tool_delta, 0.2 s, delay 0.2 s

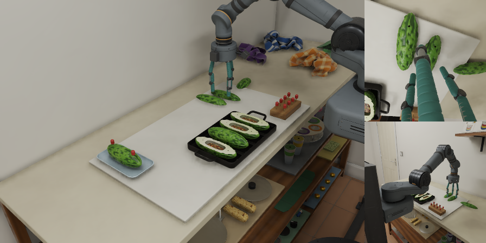R 138 620 1303, 0 100 0, -31 0 95, 78. Base. Camera 671, -3 51 86, 100 6 0

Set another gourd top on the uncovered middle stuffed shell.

R499500520499499499500 B500500500
